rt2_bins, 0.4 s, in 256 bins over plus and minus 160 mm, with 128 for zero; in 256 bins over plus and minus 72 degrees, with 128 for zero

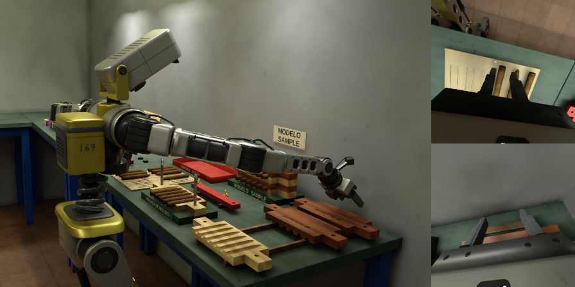R 744 -369 938, 76 0 -65, 0 -100 0, 70. L 223 414 920, -19 0 -98, 0 100 0, 30. Base. Camera -403 -1316 1400, 52 83 -19, 85 -53 3

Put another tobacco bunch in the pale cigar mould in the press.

0 128 128 128 128 128 128 93 128 127 101 128 128 128 185 128 128 128
